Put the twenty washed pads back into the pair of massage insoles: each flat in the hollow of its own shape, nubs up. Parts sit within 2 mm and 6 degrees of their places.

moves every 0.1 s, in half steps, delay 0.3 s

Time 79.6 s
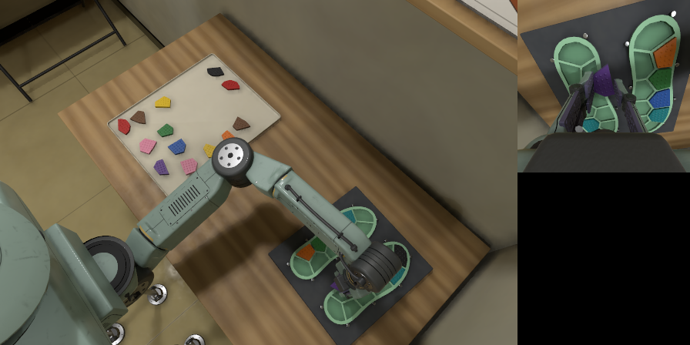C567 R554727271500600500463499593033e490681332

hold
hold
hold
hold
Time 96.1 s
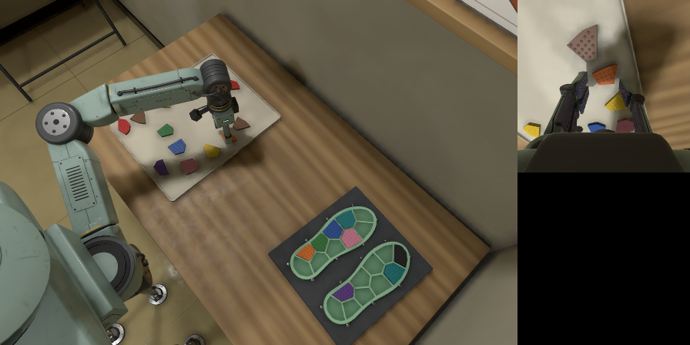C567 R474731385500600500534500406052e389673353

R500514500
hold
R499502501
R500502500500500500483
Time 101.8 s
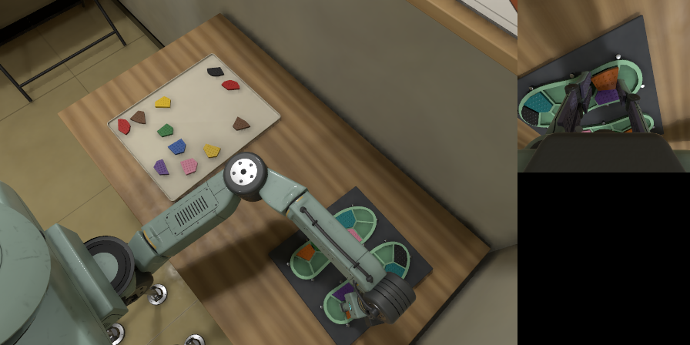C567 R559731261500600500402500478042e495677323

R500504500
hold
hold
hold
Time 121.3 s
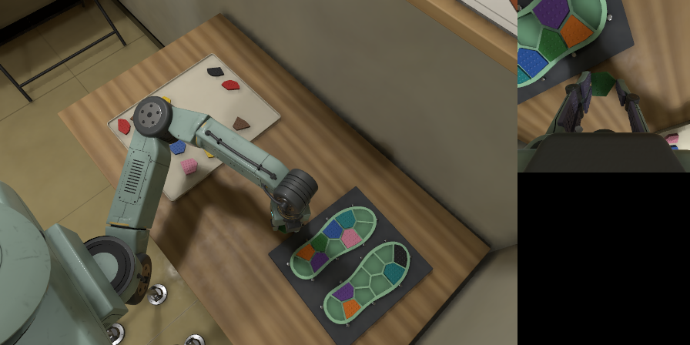C567 R523725305499600500400499495041e450675356

R604500412500570497500e612512429
R600500416500568497500e599510424
R594502421500564497500e588510421
R582506433500554497500
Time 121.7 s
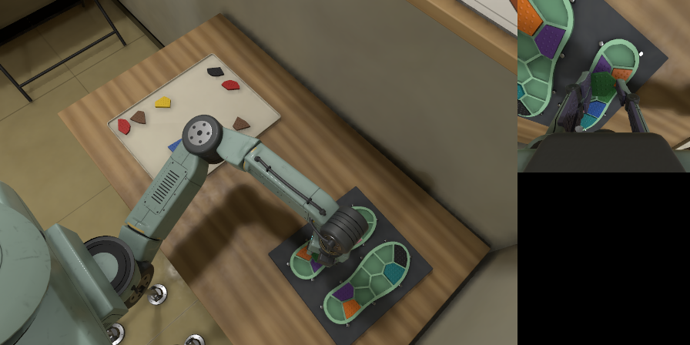C567 R545725286499600500411499546041e477678343

R567512445500544497500
R550516462500532497500
R533518476500520497500
R520514489499512499500
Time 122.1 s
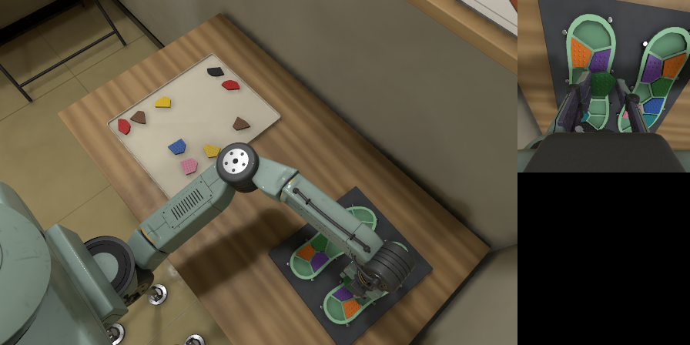C567 R562726271499600500437499578041e493680327

R510508496
hold
hold
hold
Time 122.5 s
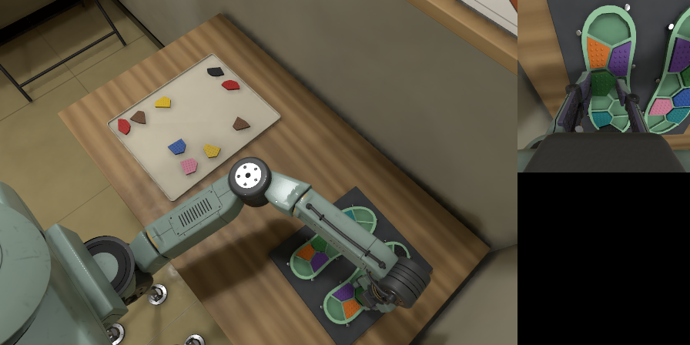C567 R567729267499600500446500584041e497683322

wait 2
R501504499
R501510499500502500500
R501516499e499500501
R500516500
R499512501
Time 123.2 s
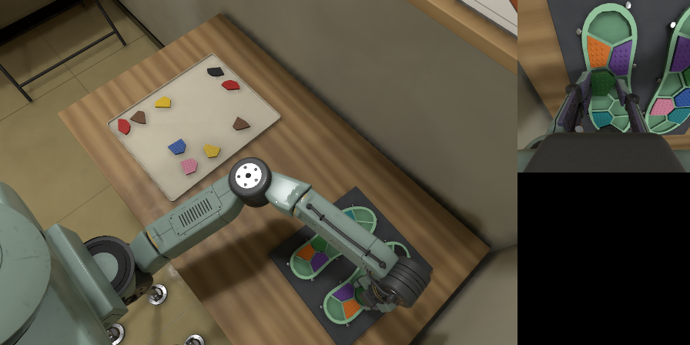C567 R567729267500600500446500584041e497683322

R500510500
R500508500
hold
hold
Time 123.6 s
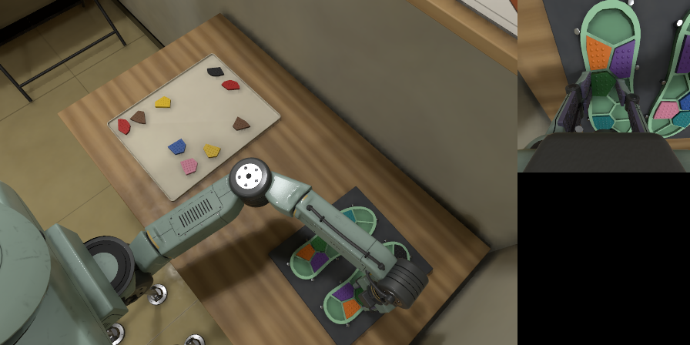C567 R567732267500600500446500584041e497684323

hold
hold
R500502500500500500510
R500502500500500500506
hold
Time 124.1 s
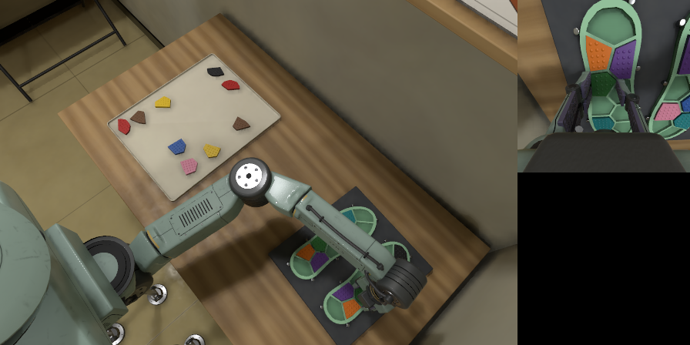C567 R567733267500600500446500584041e497684323

hold
R500498500
R500492500
R496482504500498500500
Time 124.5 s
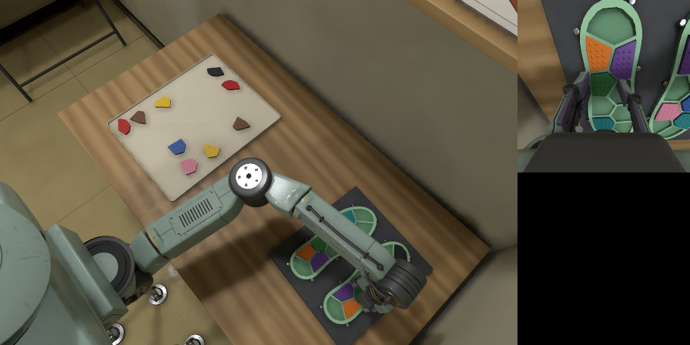C567 R567733267500600500446500584047e497684323

R489470511500494500500
R472468531500482500500
R447476555500466500500e449480559
R425486577500452500503e427482580
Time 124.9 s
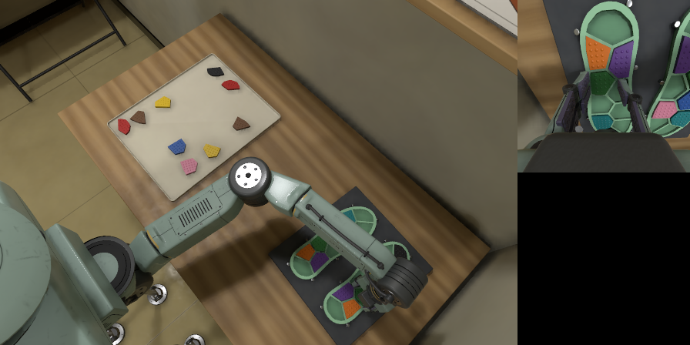C567 R566730268500600500445500583047e496683324

R412494590500444500500e412490587
R405500597501440501500e400496587
R403502598500438503500e391492580
R405500597499440501500e386492570
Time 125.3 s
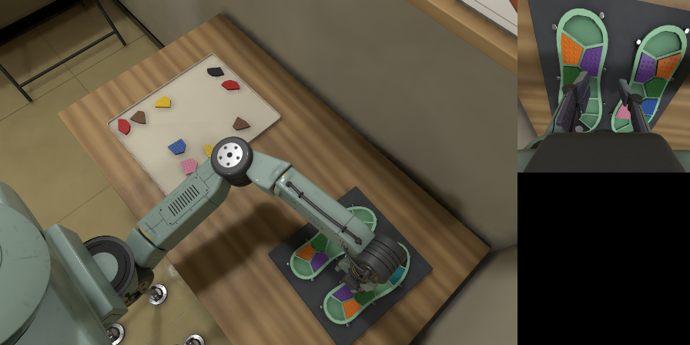C567 R554726280501600500426501567050e487680334

R403500598499438501500e378492561
R403500598500440503500e378496550
R403500598500440503500e374498540
R405500594500440503500e373498530
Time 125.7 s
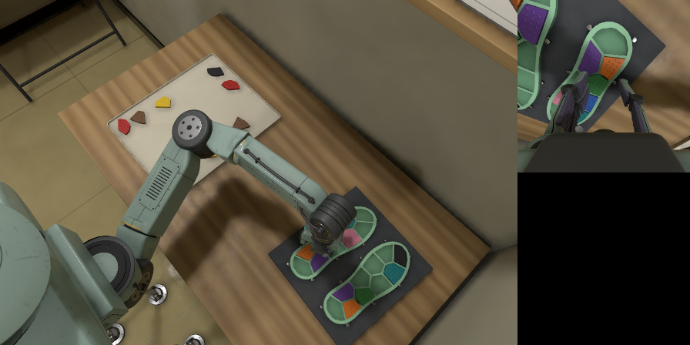C567 R532726302501600500403501523050e458678354

R402502600500438503500e366498520
R403500598500438503500e367500510
R406500596499440501500e373502499
R405500597501440501500e373502491
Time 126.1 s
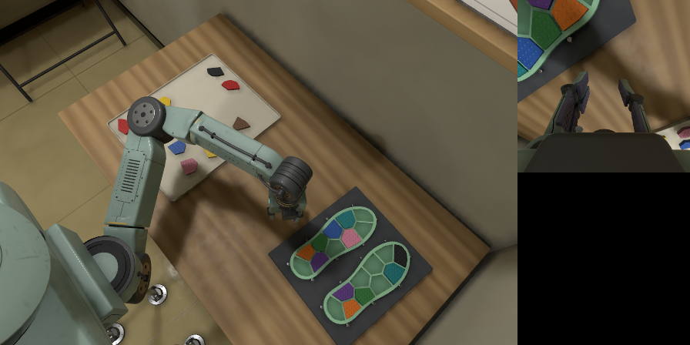C567 R512726323501600500402501479050e430678361

R403500598501440501500e380502481
R405500597500440503500e388502475
R406500596499440501500e398500468
R410504591501444501500
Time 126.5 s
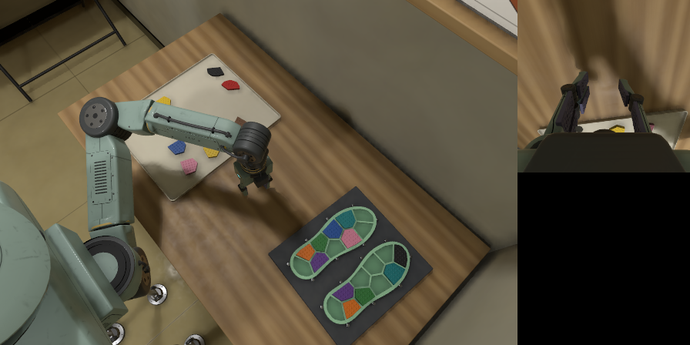C567 R494726341501600500417501444050e410679360

R417510584501448501500
R430516572501456501500e441510474
R449520553501468501500e461504480
R464518535501478501500
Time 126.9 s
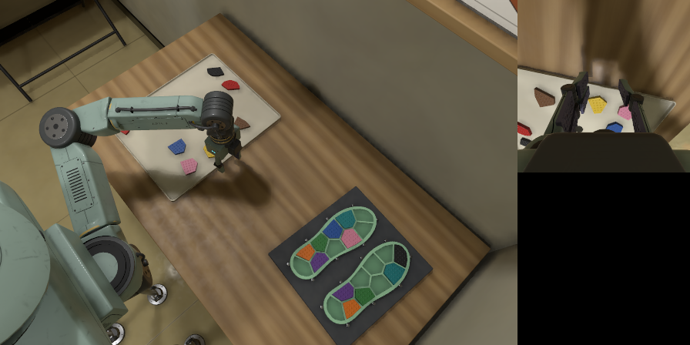C567 R473727362500600500451500413050e384680353

R482512518500488500500
R493506507
R499504501
hold
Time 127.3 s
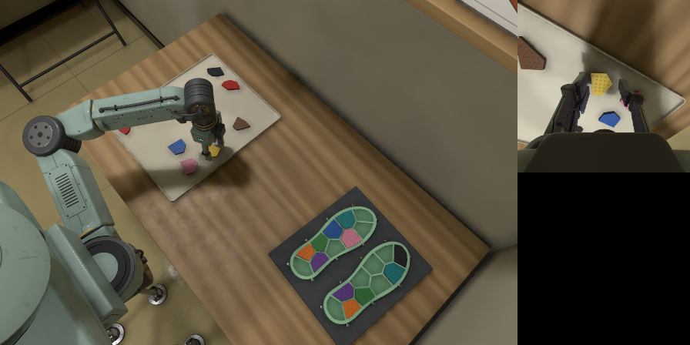C567 R465731371500600500467500405050e378682350

hold
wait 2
R501506501
R501514501
R501520501
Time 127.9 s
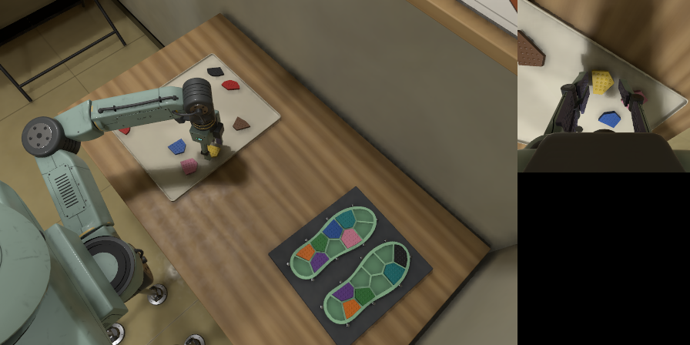C567 R465731371500600500468500405050e377682350

R500522500
R500516500
R500508500
hold
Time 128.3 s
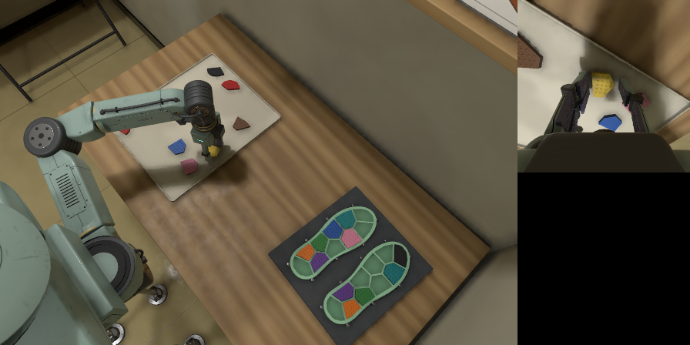C567 R465735371500600500468500405050e377684350

hold
R500500500500500500484
hold
hold
hold
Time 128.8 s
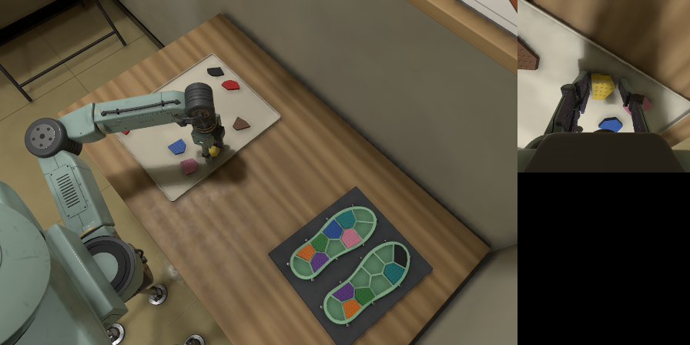C567 R465736371500600500468500405050e377685350

hold
hold
hold
R500500500500500500490
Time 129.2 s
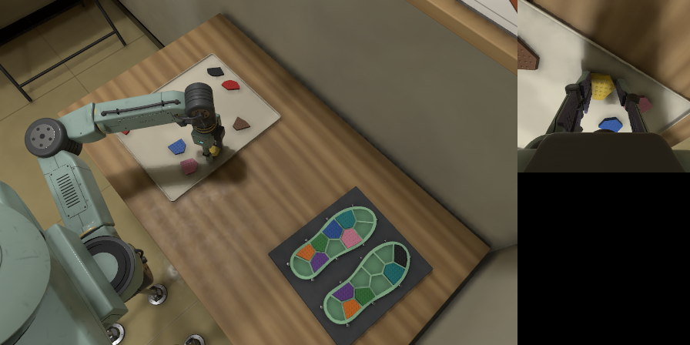C567 R465736371500600500468500405041e377685350

hold
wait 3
R500490500
R501478499
R507462493500498500500e510472499
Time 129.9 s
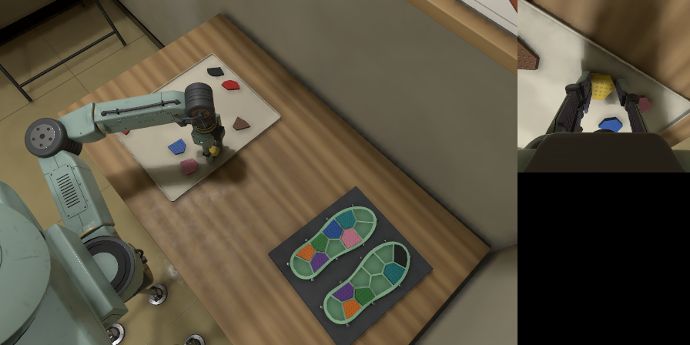C567 R465736371500600500468500405041e377685350

R518454485501494501500
R546460461500486500500
R570474437500478500500e555466519
R590488420500474500500e576460523
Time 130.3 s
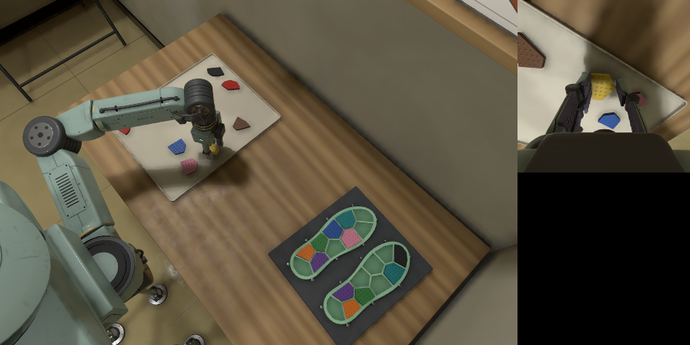C567 R467729369500600500469500405041e379680350

R600494410500470500500e590460523
R601500409499468499500e599464520
R601500409499468499500e607486523
R602500407499468499500e619502523
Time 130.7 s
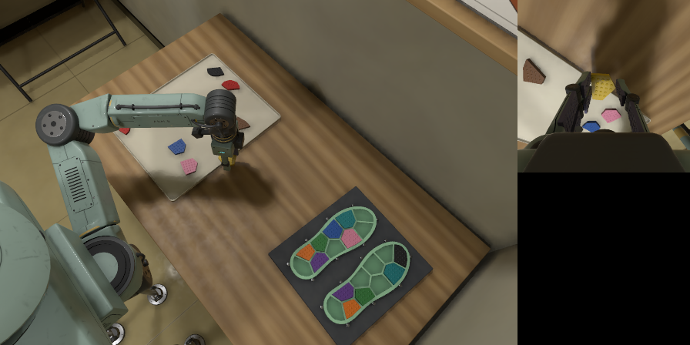C567 R484725354499600501487501401041e394672355

R602500410499468499500e619494512
R604500409499468499500e627504506
R602500407500468497500e630508498
R600502410500468497500e625498484
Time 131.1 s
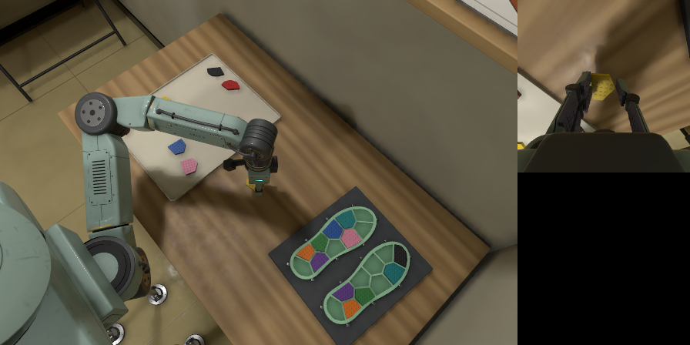C567 R505725335499600500511500401041e418669358

R602500410500468497500e629502474
R602500410499468499500e627516467
R604502409499468499500
R604500409501468499500
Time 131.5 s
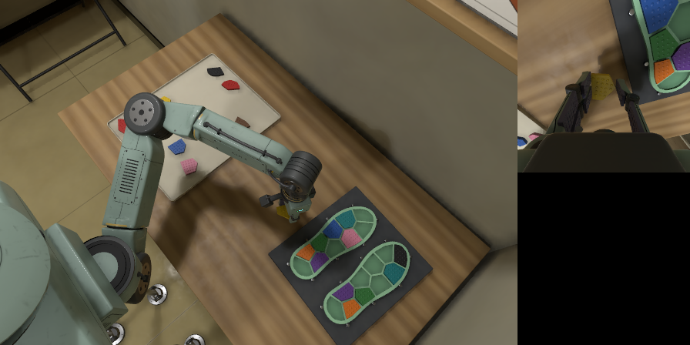C567 R526725315499600500533501406041e446670356

R601500409501468499500e609492431
R594500416500470497500e597494430
R592502420500472497500e588500427
R580506433500476497500e574504433
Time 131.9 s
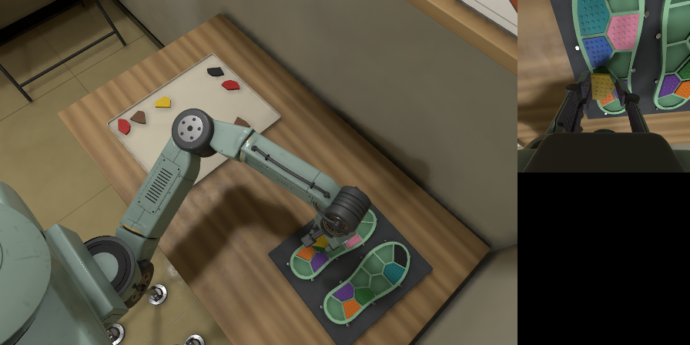C567 R545725298499600500551501414041e466671347

R564512445500480497500e557510444
R548514461500486497500e540510458
R533516476500490497500
R517514489
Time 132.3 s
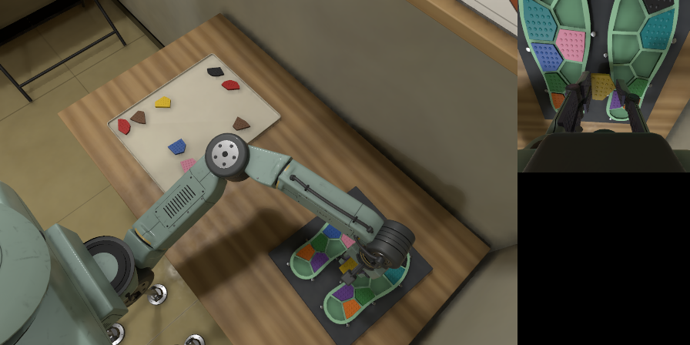C567 R564726281499600500568501427041e488671329

R509508494
R504504499500500500500
hold
hold
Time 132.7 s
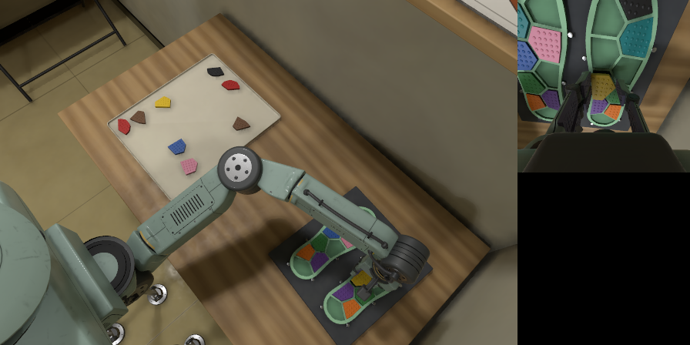C567 R569729277500600500571500430041e492673325

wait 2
R497504500
R497510500
R497514500
R499516501
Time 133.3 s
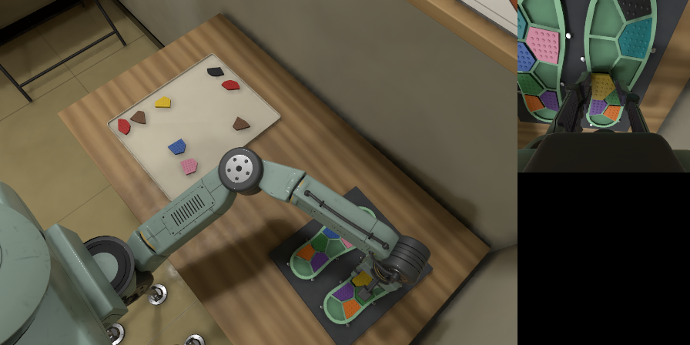C567 R569729277500600500571500430041e492673325

R499514501
R500512500
R500508500
R500504500
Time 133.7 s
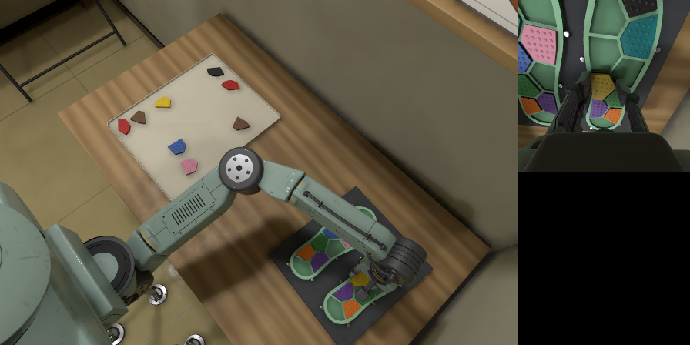C567 R569732277500600500571500430041e492675325

hold
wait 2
R500502500500500500510
R500502500500500500506
hold
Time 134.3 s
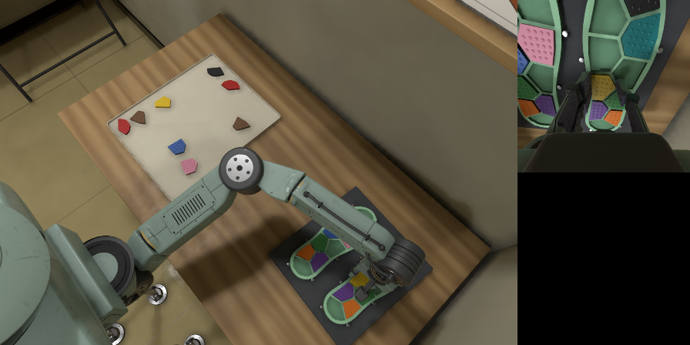C567 R569733277500600500572500430041e492675326

hold
R500498500
R500492500
R496482504
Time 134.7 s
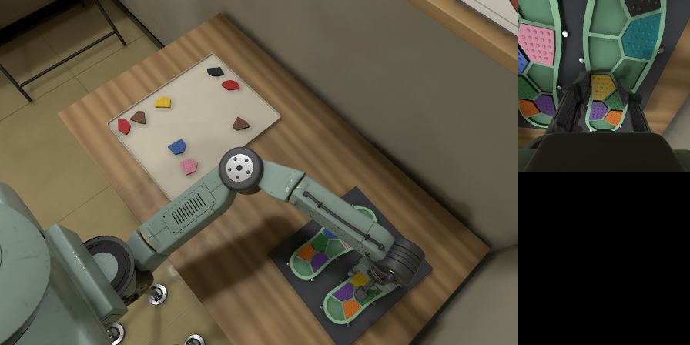C567 R568733277500600500572500430047e492675326

R489470508
R466468525e469474525
R436476546500502500500e443474553
R412488567500504500505e419480574
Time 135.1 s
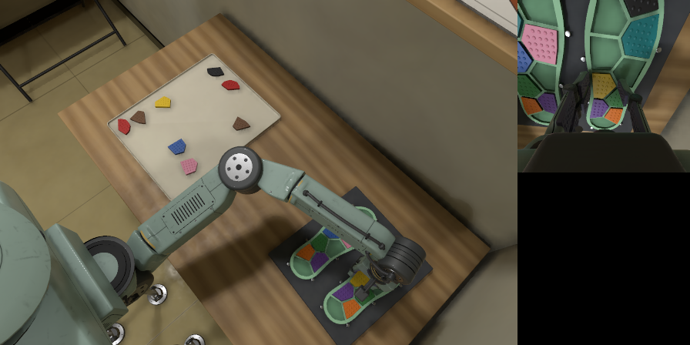C567 R568731278500600500572500430047e492674326

R396496580
R391500583500504503500e399522586
R388500583500504503500
R388500583500504503500
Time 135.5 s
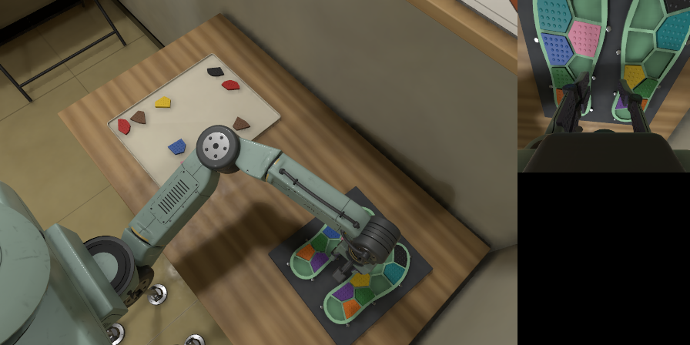C567 R551726290501600500570499429052e475669341

R388500583500504503500
R389500581500504503500e371512546
R389502584499504501500e363502532
R386500584500504503500e357498520
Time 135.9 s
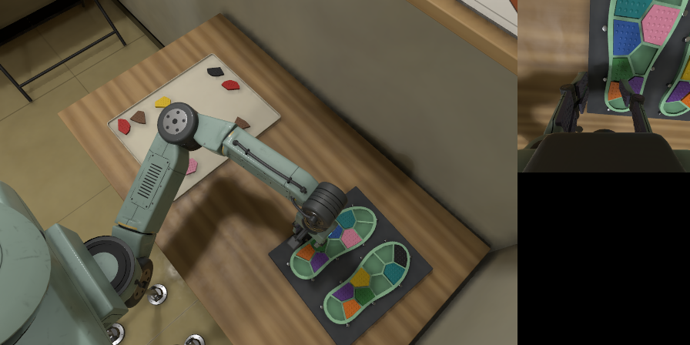C567 R530726306501600500568500427052e457673353

R388500583500504503500e359508510
R388500583500504503500e361522502
R389500584500504503500e363528492
R389500584500504503500e367532482
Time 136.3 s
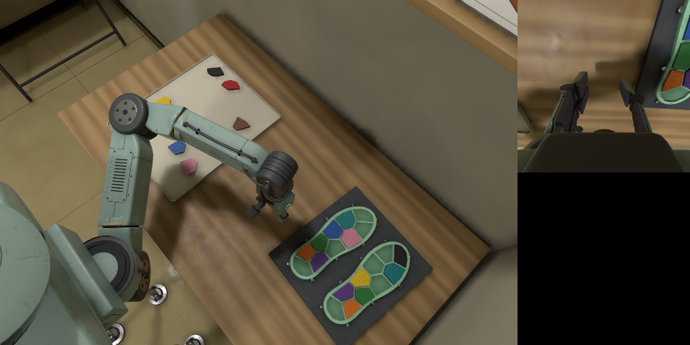C567 R504726325501600500566500425052e421675361

R385502586500504503500e367524468
R386500584500504503500e373506454
R386500584501504501500e380484438
R389500581501504501500e394494439
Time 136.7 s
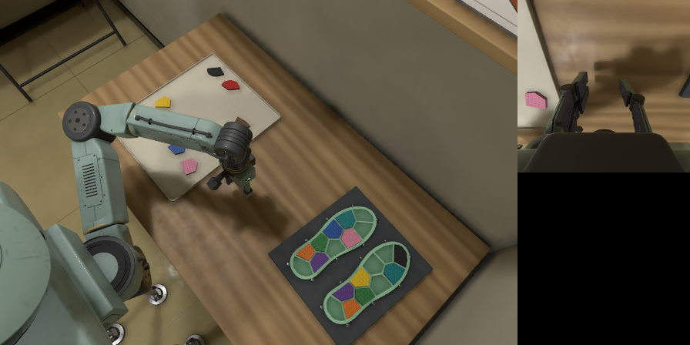C567 R484726340501600500564499423052e400680359

R389500581499504501500e407498437
R395504579499504501500e421492437
R402510574501504501500e440500447
R422516560e456516464
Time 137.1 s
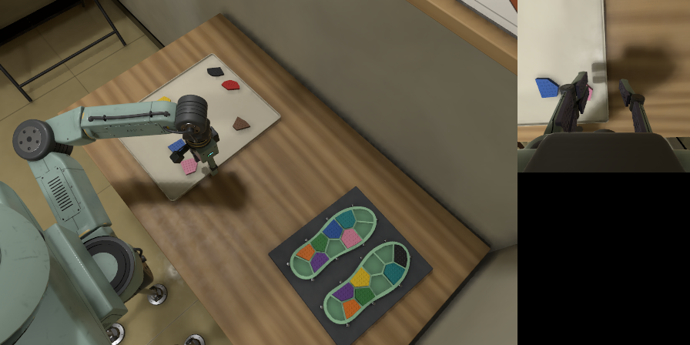C567 R460726358501600500561500421052e374680347

R439520546501502501500e470518476
R460518531
R479512515
R493506507
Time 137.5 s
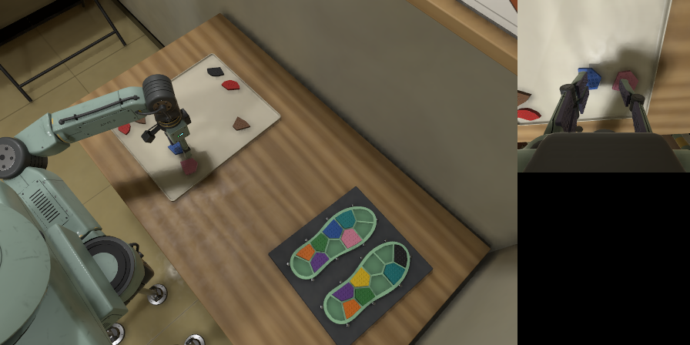C567 R440729373500600500559499420052e359683335

hold
hold
R500500500
hold
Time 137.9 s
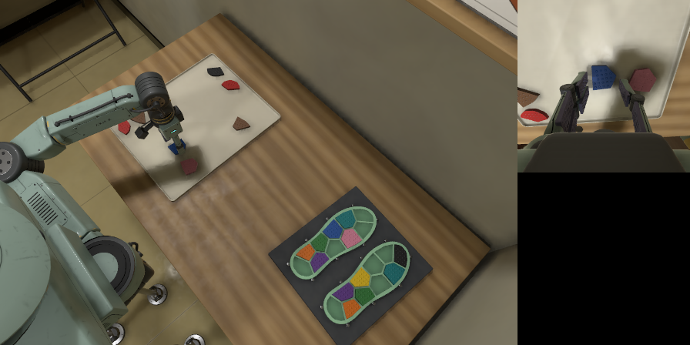C567 R437731375500600500559500419052e358684334

hold
R501508499500502500500
R503516500
R501522501
R500522500
R500514500
R500506500
